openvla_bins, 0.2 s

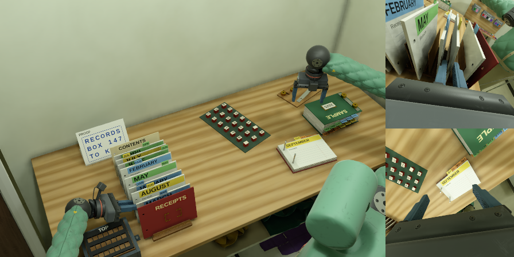R 473 -121 1740, 0 72 70, 100 6 -7, 102. L -212 281 1553, 88 -1 48, 43 46 -78, 15. Base. Camera 1388, -1 -72 -70

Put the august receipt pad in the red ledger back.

128 128 128 128 128 128 237 130 128 128 128 128 128 34 128 128 128
